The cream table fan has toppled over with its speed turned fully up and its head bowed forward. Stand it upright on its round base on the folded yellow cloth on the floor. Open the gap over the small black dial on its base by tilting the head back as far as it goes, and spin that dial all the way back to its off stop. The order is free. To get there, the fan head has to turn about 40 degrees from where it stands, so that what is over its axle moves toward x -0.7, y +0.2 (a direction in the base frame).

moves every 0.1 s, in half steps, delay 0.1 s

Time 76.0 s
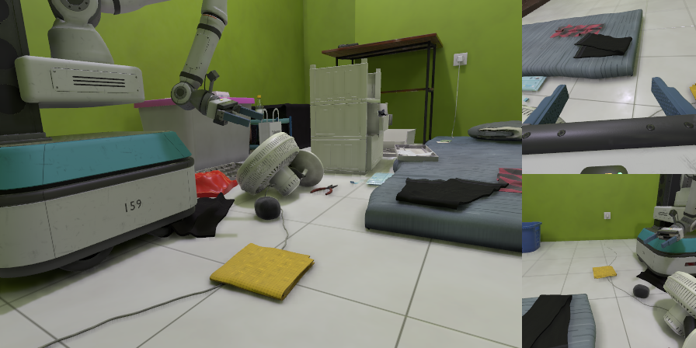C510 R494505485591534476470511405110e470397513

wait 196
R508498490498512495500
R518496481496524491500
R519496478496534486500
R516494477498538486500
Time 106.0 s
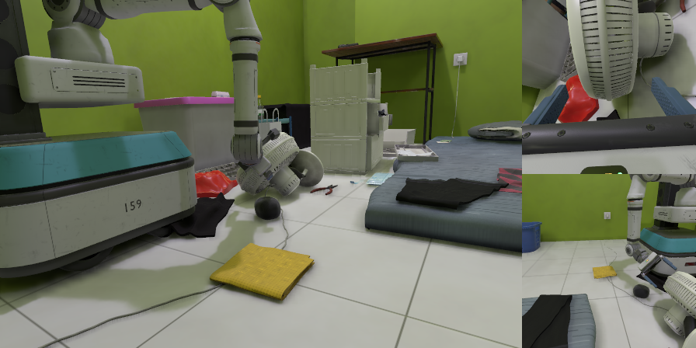C510 R492541508506536593566568470110e484427453

R501514535501500502500
R499530571
R501536590501498502500
R504530582
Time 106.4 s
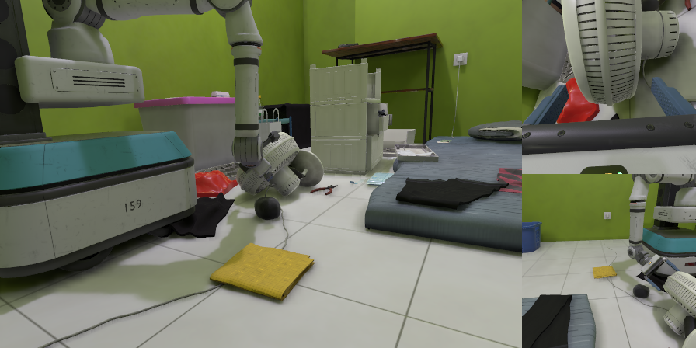C510 R491545517505536593566569470110e484432463

R507524567502500499500
R503518549
R502510528
hold
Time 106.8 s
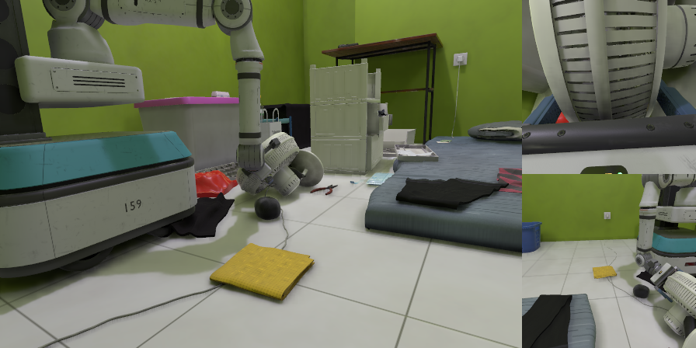C510 R492550529504535594566569471110e484436473

hold
R502500499500500500492
hold
R500500500
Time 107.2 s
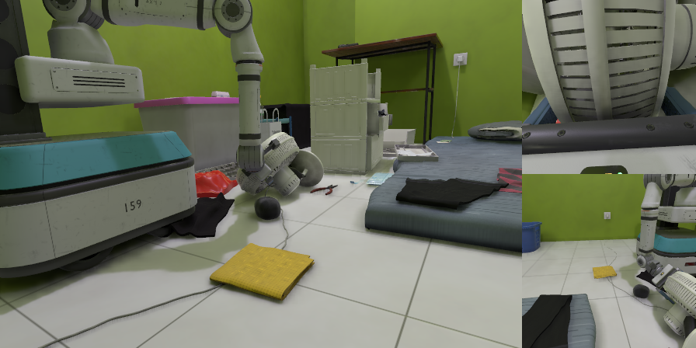C510 R492550530505535594566569471109e484437473

R498498501500500500492
R500500500
hold
R501498497498500501500
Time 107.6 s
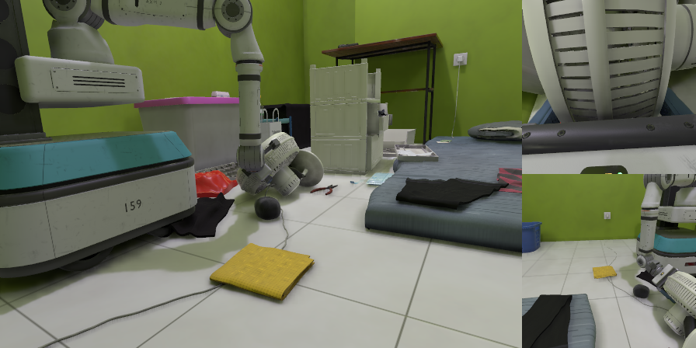C510 R492550530504535594566570471101e484437473

R499490494491498500492
R497478488484494499500
R494466483474492496500
R493458479470488496500
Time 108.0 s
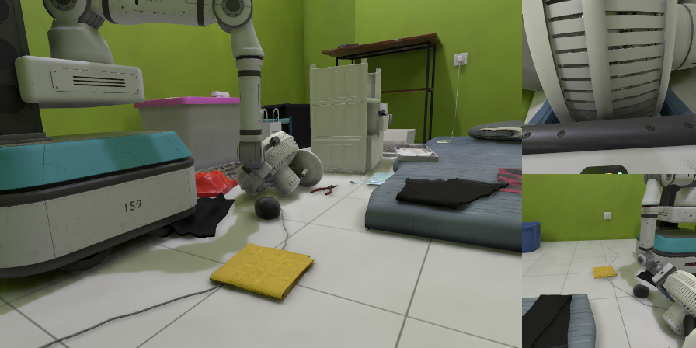C510 R491548528502542591567567468101e485428474

R494452477468486493500
R494450477471484489500
R494452477472484486500
R494454477472482486500
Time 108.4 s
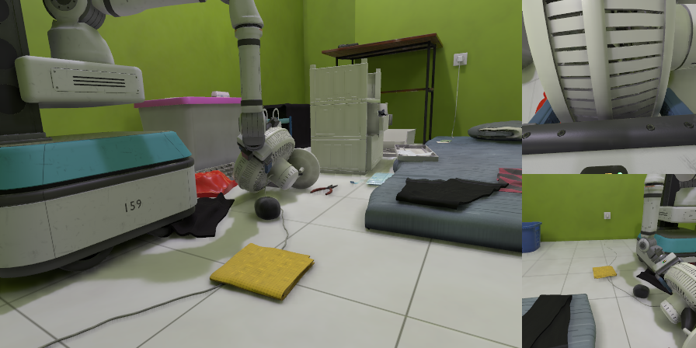C510 R490539524497562578574554460101e483407476

R496454477474480486500
R498454477475480483500
R498456477475480483500
R498458477473482484500
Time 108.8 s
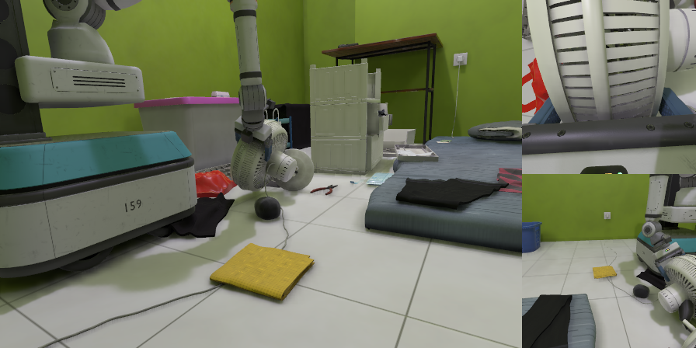C510 R489531518494578562584538461101e478391480

R498458477475480483500
R500458476475480485500
R500460476475480485500
R501460478476480482500
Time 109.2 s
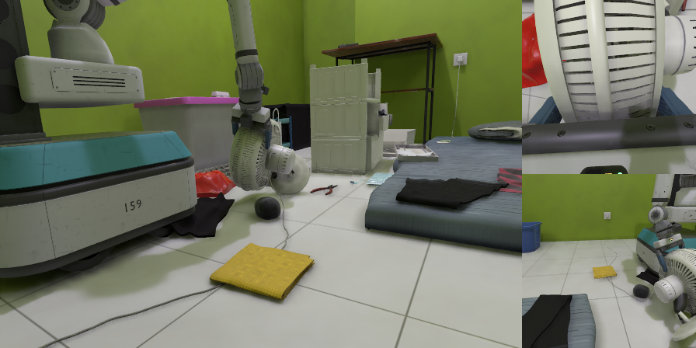C510 R488523513496589545592521467101e471378483

R502460475476480482500
R502460475478478481500
R504464474478478481500
R505458473477478480500
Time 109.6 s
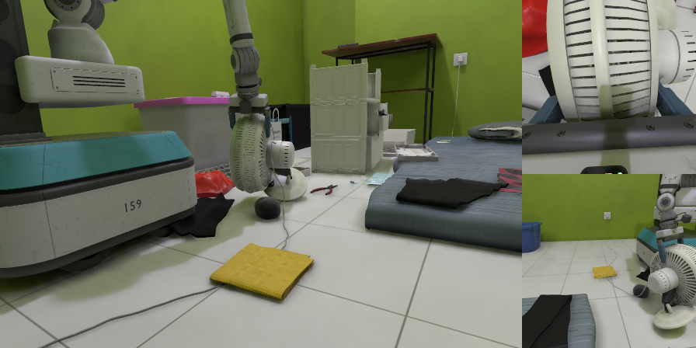C510 R488517508502596528598504479101e465369486

R507460473476478480500
R509454472476478480500
R508460474477478484500
R512458473479478483500
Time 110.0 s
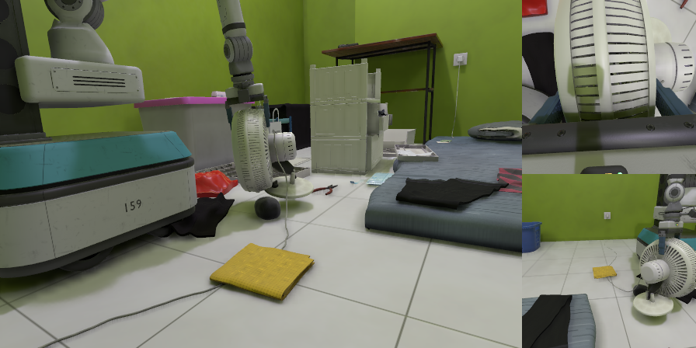C510 R488511502510599511599490496101e459362489

R514460474477478484500
R515456471475476485500
R517456470475476485500
R519458469475476485500
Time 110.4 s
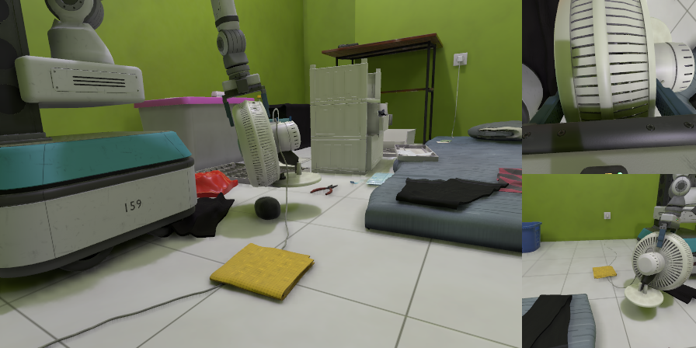C510 R489505496519598497597481514101e454357489

R521460469474474486500
R518464468474474486500
R517468466473474488500
R519470465473474488500
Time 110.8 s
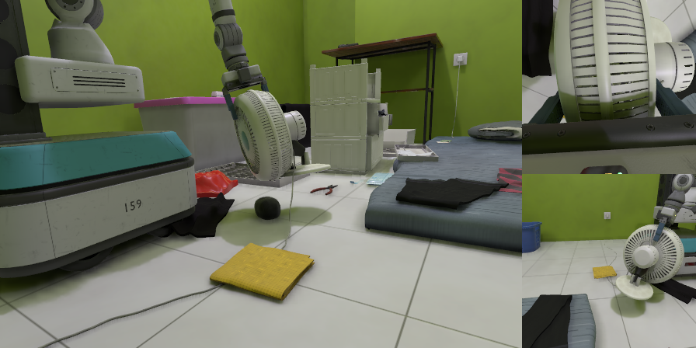C510 R492500488528595484591479535101e451354489

R520474462473476490500
R520478462476478491500
R517482466477480493500
R515486471480482494500
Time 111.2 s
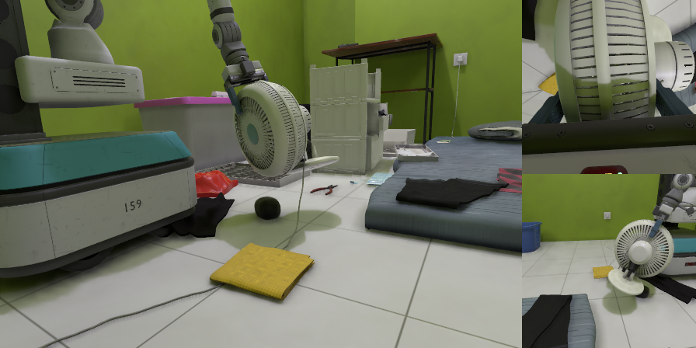C510 R496497481534590474583484554101e452354488

R511488482487488495500
hold
R503490501498500492500
R501490502499502489500
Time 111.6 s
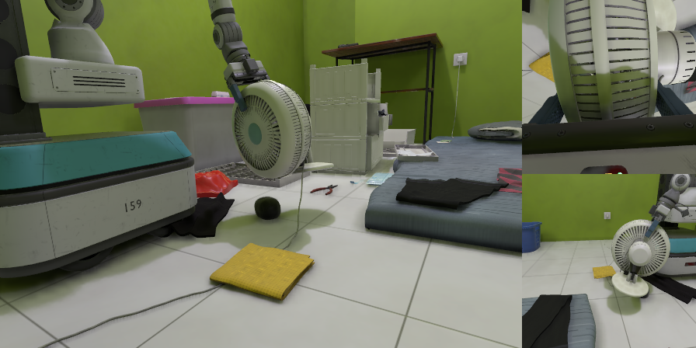C510 R498496477536588470578489561101e452355487

hold
hold
hold
R503492501501500493500
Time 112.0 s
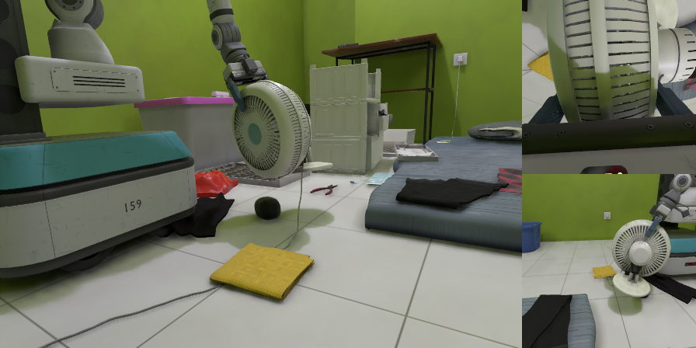C510 R497496477537588469579488561101e452355488

hold
hold
hold
hold
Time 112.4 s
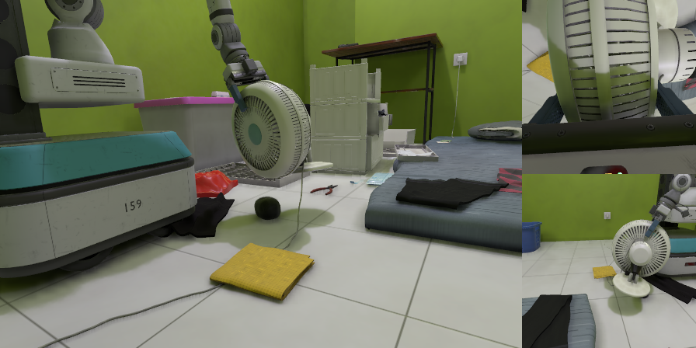C510 R497496477538587470579487561101e452355488

hold
hold
hold
hold
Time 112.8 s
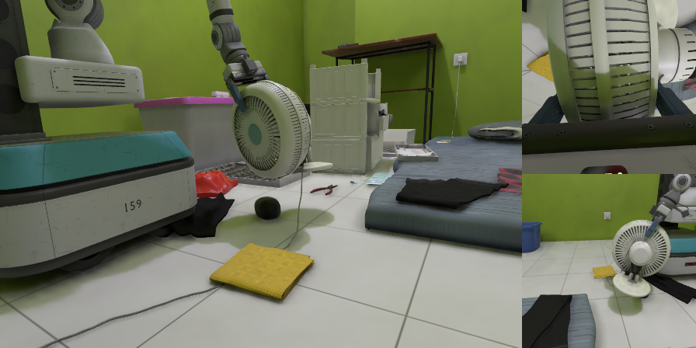C510 R497496477538587470579487561101e452355488

hold
hold
hold
hold
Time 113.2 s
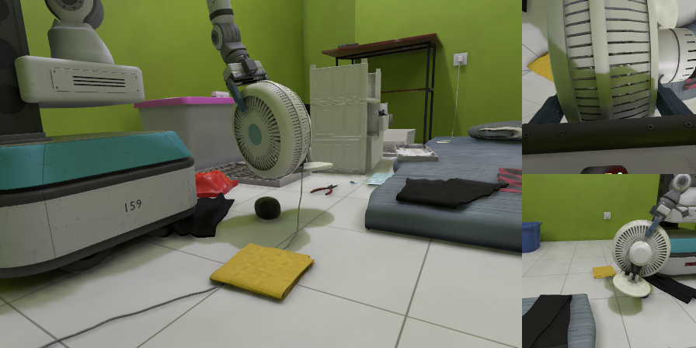C510 R498496477538587470579487561101e452355488

hold
hold
hold
hold
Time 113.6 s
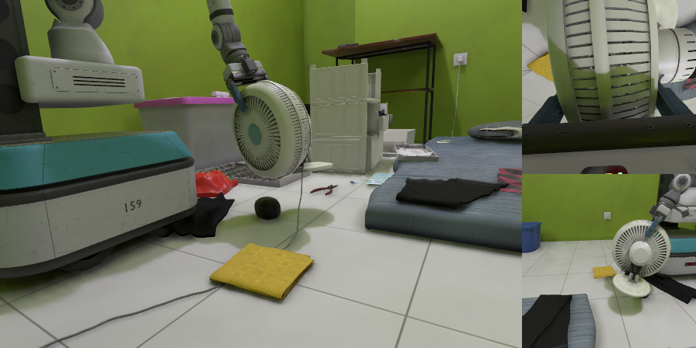C510 R498496477538587470579487561101e452355488

hold
hold
hold
hold
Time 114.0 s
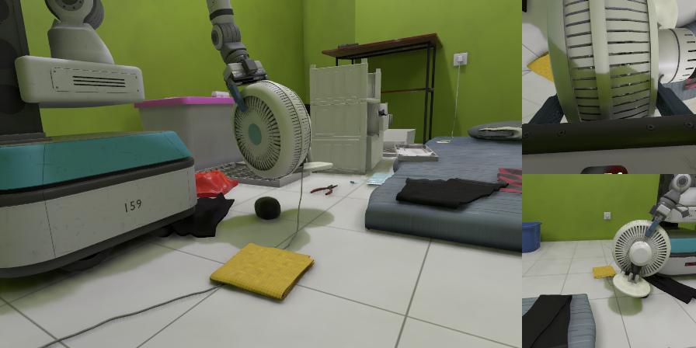C510 R498496477538587470578487561101e452355488

hold
hold
hold
hold
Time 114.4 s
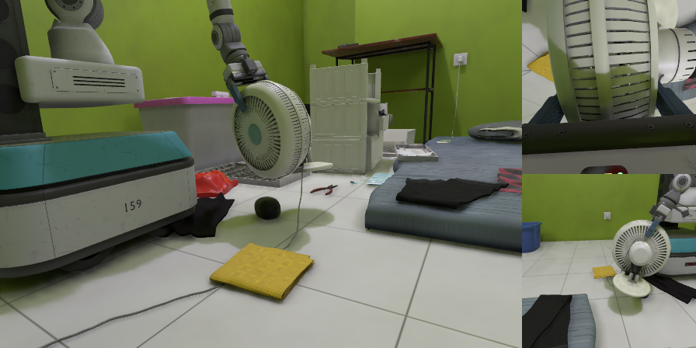C510 R498496477538587470578487561101e452355488

hold
hold
hold
hold
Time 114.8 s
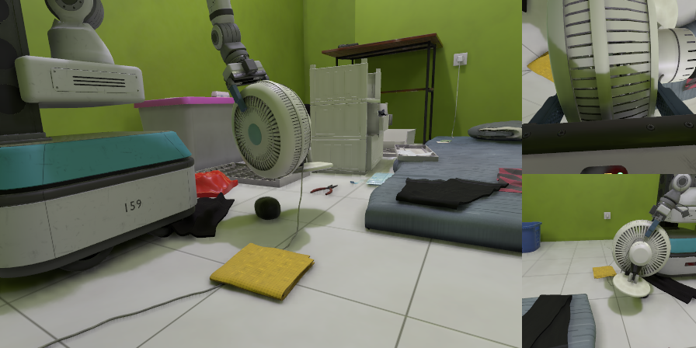C510 R498496477538587470578487561101e452355488

hold
hold
hold
hold
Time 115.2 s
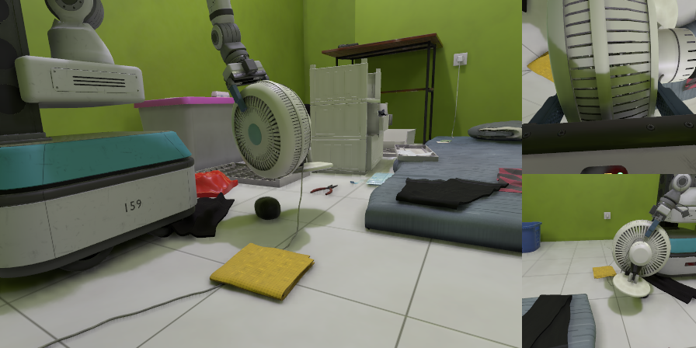C510 R498496477538587470578487561101e452355488

hold
hold
hold
hold
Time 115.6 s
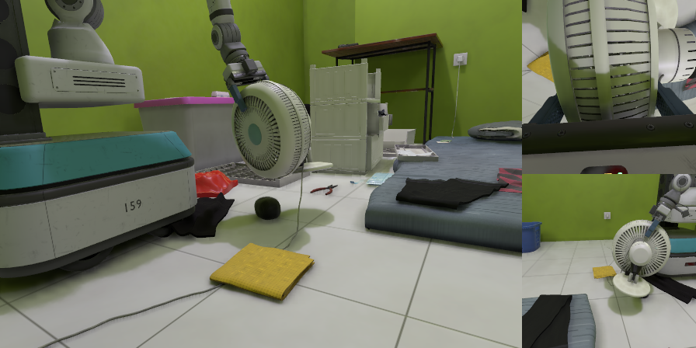C510 R498496477538587470578487561101e452355488

hold
hold
hold
hold
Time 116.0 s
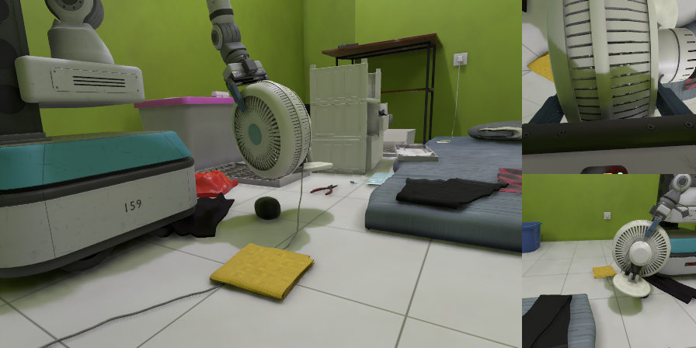C510 R498496477538587470578487561101e452355488

hold
hold
hold
hold
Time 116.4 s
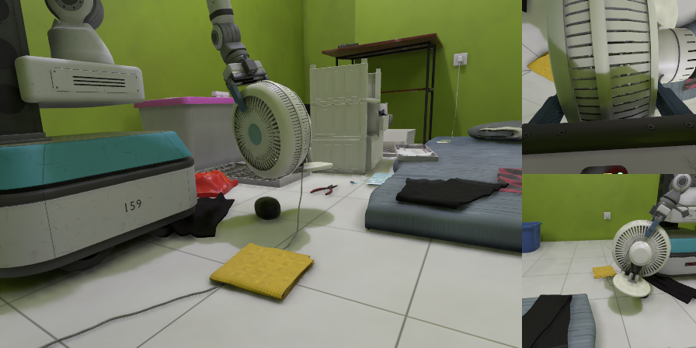C510 R498496477538587470578487561101e452355488

hold
hold
hold
hold
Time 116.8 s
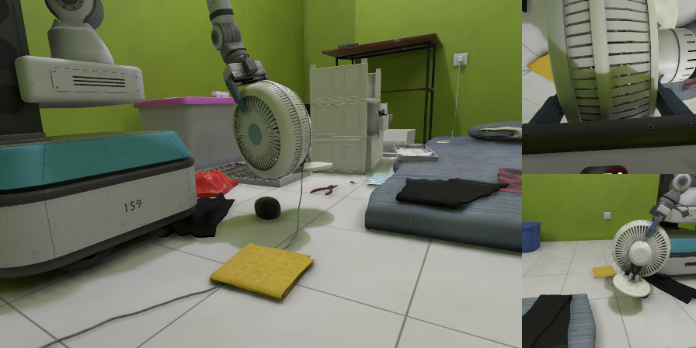C510 R498496477538587470578487561101e452355488

hold
hold
hold
hold
